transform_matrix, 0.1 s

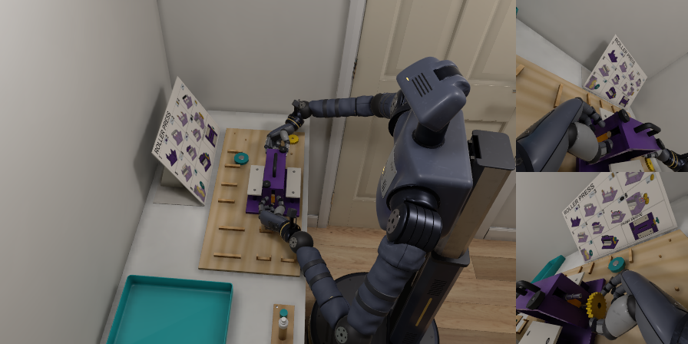R 486 -318 865, -16 92 -36, 98 10 -17, 27, tips 15 17 124, 15 73 125, 7 45 62, -10 43 56, -22 42 51. L 455 -60 913, 8 -98 -17, -98 -11 17, 13, tips 15 -27 124, 15 -67 125, 6 -44 74, -10 -40 66, -21 -39 60. Base. Camera 293 947 2147, 14 -67 -73, -98 -20 0
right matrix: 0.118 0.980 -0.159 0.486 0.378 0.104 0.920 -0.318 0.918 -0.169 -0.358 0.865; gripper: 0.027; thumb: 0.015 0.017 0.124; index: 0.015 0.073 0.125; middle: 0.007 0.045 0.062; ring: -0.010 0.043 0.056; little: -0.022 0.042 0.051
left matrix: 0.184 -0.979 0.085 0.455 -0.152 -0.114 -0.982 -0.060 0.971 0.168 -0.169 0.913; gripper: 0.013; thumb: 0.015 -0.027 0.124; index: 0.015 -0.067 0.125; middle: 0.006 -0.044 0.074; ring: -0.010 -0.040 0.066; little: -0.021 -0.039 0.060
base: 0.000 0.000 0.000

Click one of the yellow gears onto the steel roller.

right matrix: 0.124 0.980 -0.158 0.485 0.360 0.104 0.927 -0.311 0.925 -0.172 -0.340 0.865; gripper: 0.012; thumb: 0.016 0.029 0.122; index: 0.016 0.061 0.123; middle: 0.007 0.044 0.063; ring: -0.010 0.044 0.055; little: -0.021 0.041 0.051
left matrix: 0.184 -0.979 0.085 0.455 -0.151 -0.114 -0.982 -0.060 0.971 0.168 -0.169 0.913; thumb: 0.015 -0.026 0.124; middle: 0.006 -0.043 0.074; ring: -0.010 -0.041 0.066
